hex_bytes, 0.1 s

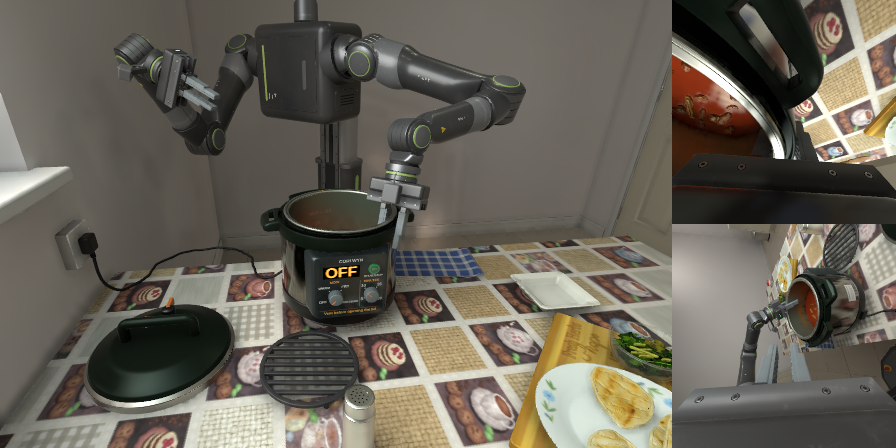R -267 94 836, 84 43 -33, -41 90 14, 15. L 107 345 671, -17 95 -27, 85 0 -52, 24. Camera 1281, 0 42 91, 100 0 0

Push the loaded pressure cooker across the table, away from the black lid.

8018037FA800801800DC47F98B07F47F97FE7E0FFF
